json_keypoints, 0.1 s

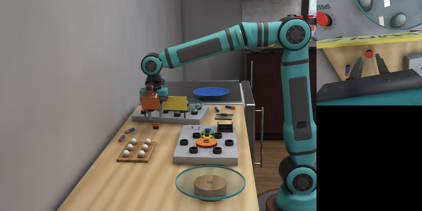R 640 129 912, 0 0 -100, -99 -14 0, 37. Camera 142 1534 1392, 31 -91 -28, -95 -31 -6
{"arm": {"points": [639.5, 129.1, 1031.6, 667.9, 133.1, 911.7, 611.9, 125.0, 911.5]}}

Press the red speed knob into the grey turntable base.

{"arm": {"points": [639.3, 129.5, 1022.4, 667.7, 133.3, 902.5, 611.7, 125.2, 902.4]}}
